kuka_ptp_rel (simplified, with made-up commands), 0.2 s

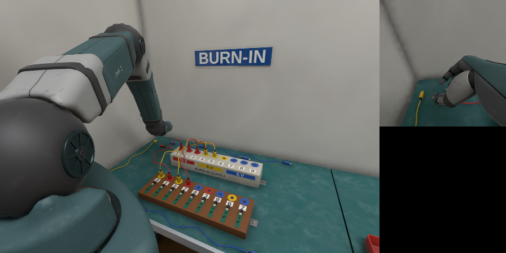R joints -43 66 86 -31 61, 569 518 102, 4 75 -66, 100 -3 3, 14, tips 15 27 124, 16 67 126, 6 43 75. Torso joints 734. Base. Camera 62 -236 508, 64 66 -39, 70 -71 -6

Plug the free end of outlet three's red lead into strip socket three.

PTP_REL {A1 0.04, A2 4.15, A3 -2.47, A4 -2.23, A5 3.25}
